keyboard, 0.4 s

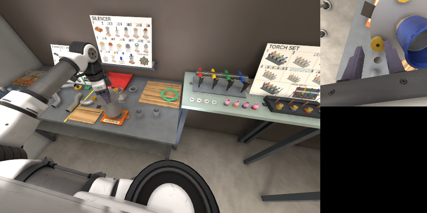R -267 386 397, 0 100 0, -42 0 91, 35. Base. Head 11 49. Camera 610, 0 75 66, 100 0 0

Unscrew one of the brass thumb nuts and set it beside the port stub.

> e49
